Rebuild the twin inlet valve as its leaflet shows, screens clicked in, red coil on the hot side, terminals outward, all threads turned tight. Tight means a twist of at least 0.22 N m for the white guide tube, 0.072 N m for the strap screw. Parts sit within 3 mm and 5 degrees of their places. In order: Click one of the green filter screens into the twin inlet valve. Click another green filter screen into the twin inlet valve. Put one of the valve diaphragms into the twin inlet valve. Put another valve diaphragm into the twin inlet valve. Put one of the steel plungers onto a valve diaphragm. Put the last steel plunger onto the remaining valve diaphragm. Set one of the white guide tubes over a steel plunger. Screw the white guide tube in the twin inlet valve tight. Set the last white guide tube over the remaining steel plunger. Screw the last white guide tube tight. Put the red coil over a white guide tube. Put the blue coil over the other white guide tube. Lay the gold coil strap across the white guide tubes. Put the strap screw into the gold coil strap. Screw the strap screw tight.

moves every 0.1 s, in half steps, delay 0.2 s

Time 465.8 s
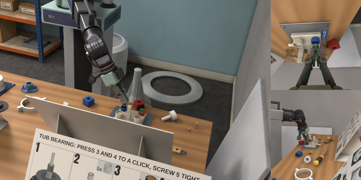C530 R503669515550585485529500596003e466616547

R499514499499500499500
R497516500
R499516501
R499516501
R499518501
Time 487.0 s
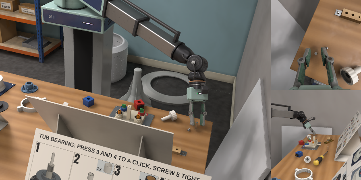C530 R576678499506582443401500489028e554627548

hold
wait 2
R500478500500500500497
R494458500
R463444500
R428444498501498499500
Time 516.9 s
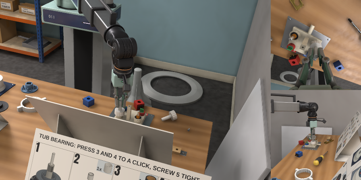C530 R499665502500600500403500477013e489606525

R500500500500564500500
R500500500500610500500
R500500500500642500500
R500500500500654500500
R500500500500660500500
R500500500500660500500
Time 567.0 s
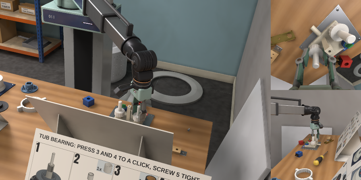C530 R517673497500600500453500588037e505613519

R500502500500638500500
R500502500500648500500
R500502500500646500500
R500502500500632500500
R500502500500606500500
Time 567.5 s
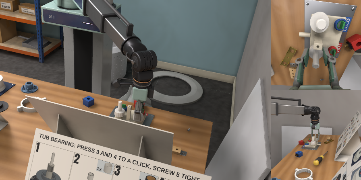C530 R517673497500600500526500597037e505614519

R500502500500574500500
R500502500500542500500
hold
R500502500500508500500
hold
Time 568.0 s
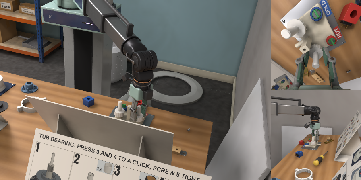C530 R517673497500600500576500565037e506614519

hold
R500502500500502500510
R500502500500502500508
hold
hold
R500498500
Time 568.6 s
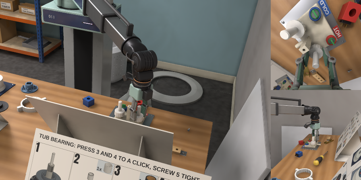C530 R517673497500600500577500564042e505614519

R500484500
R500468500
R500450500
R500440500
R500434500
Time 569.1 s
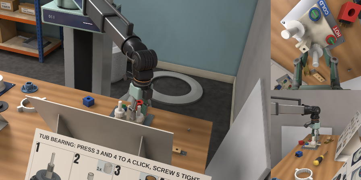C530 R517672497500600500577500563046e505612519

R501432501
R501438527489506494500
R503450562473514487500
R505468596459522479500
R505482616451528473500
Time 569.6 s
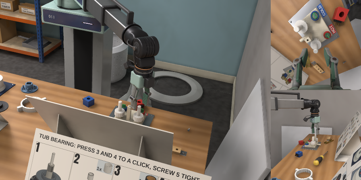C530 R517658498501600497578501562045e504600525

R505502619449528469500
R504518617451528467511
R504534598459522470500
R503548574469516477500
R503552542
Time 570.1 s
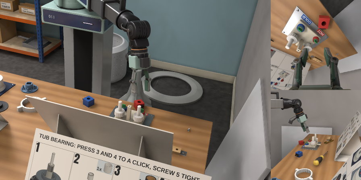C530 R518657520516592464589503546045e495604565

R503548523
R500532508497502497500
hold
hold
hold
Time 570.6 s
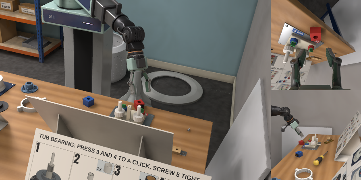C530 R519665528521586454591500541057e493612574

hold
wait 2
R501524499
R501544499
R501562499
R501562499
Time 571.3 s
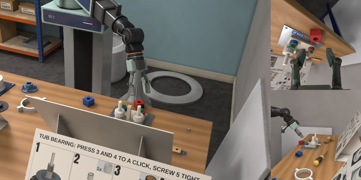C530 R519667528521586453591500541056e493613575

R500556500
R500546500
R500530500
hold
hold
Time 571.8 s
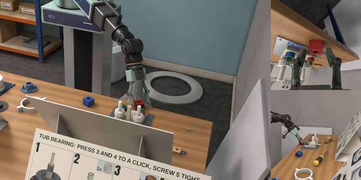C530 R519679528521586453591500541057e493624574

R499502501500500500472
hold
R500500500
hold
hold
R500500500
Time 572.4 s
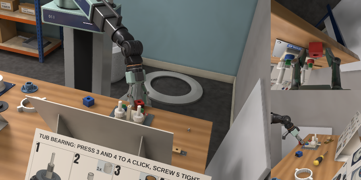C530 R519680528521586453591500541035e493625574

hold
R500500500500500500494
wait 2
R500478500
R500452500
R500418500
R499392499500498500500
R500378486501490501500
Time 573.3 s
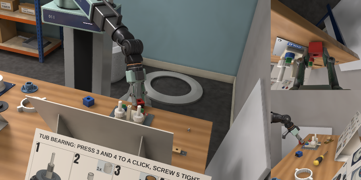C530 R519677528521586453591500541034e493622574

R499378467503476503500
R497402435506450503500
R495432407507426504500
R493464383504408501500
R493484377501402499500
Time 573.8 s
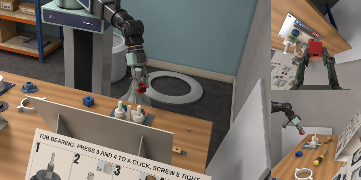C530 R519654522526587459584501555034e489601563

R493498385497408494500
R493506402494422491500
R496516434494446491500
R497524463
R499520487499488499500
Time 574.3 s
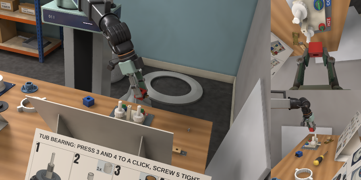C530 R517652500546587482538499593034e481601531

hold
hold
R500502500
hold
hold
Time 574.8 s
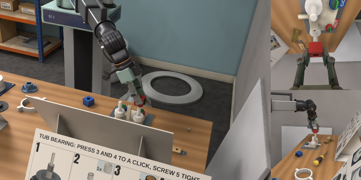C530 R517655497549586485529500596034e480604529

R500502500
R500506500
R500510500
R500514500
R500514500
R500514500
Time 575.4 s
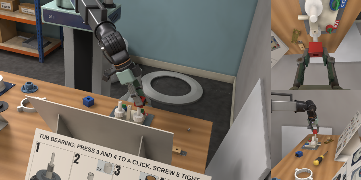C530 R517656497549586485529500596034e480605528

R499514499
R499512499
hold
hold
hold
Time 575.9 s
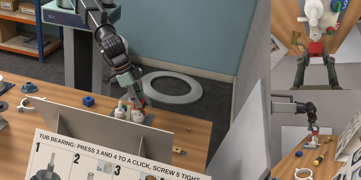C530 R517658497549586485529500596034e480607528

R499514501
R499526501
R499536501
R500538500
R500534500
R500530500
